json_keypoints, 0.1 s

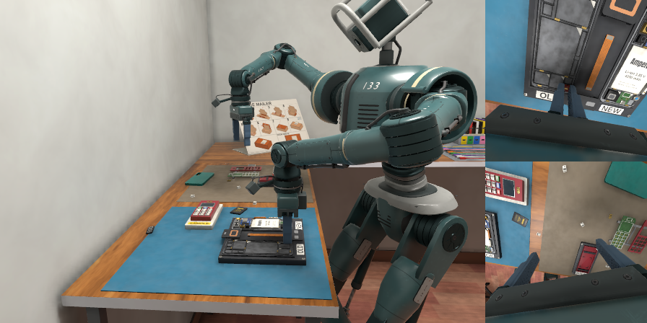R 362 -324 199, 1 0 -100, 0 -100 0, 110. L 400 133 33, 0 0 -100, -40 -91 0, 9. Base. Camera 756 898 429, -30 -92 -23, -95 32 -4
{"right": {"points": [360.9, -324.4, 318.6, 361.9, -258.9, 198.8, 361.7, -388.9, 198.3]}, "left": {"points": [399.8, 132.9, 152.6, 394.4, 119.4, 32.6, 406.2, 145.9, 32.6]}, "base": [0.0, 0.0, 0.000]}

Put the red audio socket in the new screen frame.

{"left": {"points": [399.8, 133.0, 158.6, 394.7, 120.2, 38.6, 405.8, 145.2, 38.6]}, "base": [0.0, 0.1, 0.000]}
